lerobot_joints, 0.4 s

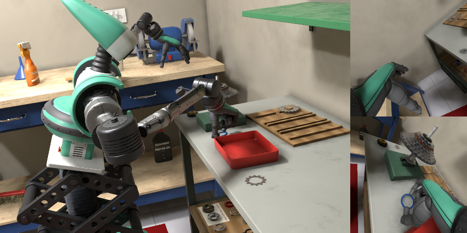R joints 118 90 -90 130 100 -59 -5, 467 -240 832, -1 2 -100, 71 70 0, 21, tips 17 21 107, 17 71 108, 6 44 68, -10 42 60, -22 40 54. L joints 83 82 -21 129 88 -98 42, 453 298 985, 0 -1 -100, -100 0 0, 96, tips 15 12 123, 21 -106 124, 4 -106 125, -13 -107 122, -28 -104 102. Torso joints 90. Base. Camera 109 -1364 1315, 18 93 -32, 97 -22 -12
{"right_j1.pos": 118.0, "right_j2.pos": 90.4, "right_j3.pos": -89.6, "right_j4.pos": 129.9, "right_j5.pos": 99.6, "right_j6.pos": -59.1, "right_j7.pos": -5.4, "right_grip.pos": 22, "right_thumb_x.pos": 16.7, "right_thumb_y.pos": 21.4, "right_thumb_z.pos": 106.8, "right_index_x.pos": 17.2, "right_index_y.pos": 71.2, "right_index_z.pos": 107.9, "right_middle_x.pos": 6.3, "right_middle_y.pos": 43.9, "right_middle_z.pos": 67.5, "right_ring_x.pos": -9.6, "right_ring_y.pos": 41.6, "right_ring_z.pos": 59.7, "right_little_x.pos": -21.6, "right_little_y.pos": 40.1, "right_little_z.pos": 54.1, "left_j1.pos": 82.6, "left_j2.pos": 82.4, "left_j3.pos": -20.6, "left_j4.pos": 129.2, "left_j5.pos": 87.8, "left_j6.pos": -97.7, "left_j7.pos": 42.3, "left_grip.pos": 100, "left_thumb_x.pos": 15.1, "left_thumb_y.pos": 12.0, "left_thumb_z.pos": 123.1, "left_index_x.pos": 21.1, "left_index_y.pos": -105.7, "left_index_z.pos": 124.2, "left_middle_x.pos": 4.0, "left_middle_y.pos": -106.2, "left_middle_z.pos": 125.3, "left_ring_x.pos": -12.5, "left_ring_y.pos": -106.9, "left_ring_z.pos": 121.6, "left_little_x.pos": -28.1, "left_little_y.pos": -104.4, "left_little_z.pos": 102.2, "t1.pos": 90.2, "forward.pos": 0.0, "left.pos": 0.0, "turn_left.pos": 0.0}

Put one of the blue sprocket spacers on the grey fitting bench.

{"right_j1.pos": 116.2, "right_j2.pos": 90.7, "right_j3.pos": -90.6, "right_j4.pos": 130.2, "right_j5.pos": 97.9, "right_j6.pos": -56.9, "right_j7.pos": -5.7, "right_grip.pos": 22, "right_thumb_x.pos": 16.8, "right_thumb_y.pos": 20.3, "right_thumb_z.pos": 106.8, "right_index_x.pos": 17.8, "right_index_y.pos": 71.2, "right_index_z.pos": 107.6, "right_middle_x.pos": 6.4, "right_middle_y.pos": 43.8, "right_middle_z.pos": 67.6, "right_ring_x.pos": -9.7, "right_ring_y.pos": 42.2, "right_ring_z.pos": 59.1, "right_little_x.pos": -21.3, "right_little_y.pos": 40.5, "right_little_z.pos": 53.7, "left_j1.pos": 82.6, "left_j2.pos": 82.5, "left_j3.pos": -20.6, "left_j4.pos": 129.2, "left_j5.pos": 87.8, "left_j6.pos": -97.6, "left_j7.pos": 42.3, "left_grip.pos": 100, "left_thumb_x.pos": 15.1, "left_thumb_y.pos": 12.0, "left_thumb_z.pos": 123.1, "left_index_x.pos": 21.1, "left_index_y.pos": -105.7, "left_index_z.pos": 124.2, "left_middle_x.pos": 4.0, "left_middle_y.pos": -106.2, "left_middle_z.pos": 125.3, "left_ring_x.pos": -12.5, "left_ring_y.pos": -106.9, "left_ring_z.pos": 121.6, "left_little_x.pos": -28.1, "left_little_y.pos": -104.4, "left_little_z.pos": 102.2, "t1.pos": 90.2, "forward.pos": -0.1, "left.pos": 0.2, "turn_left.pos": 0.0}
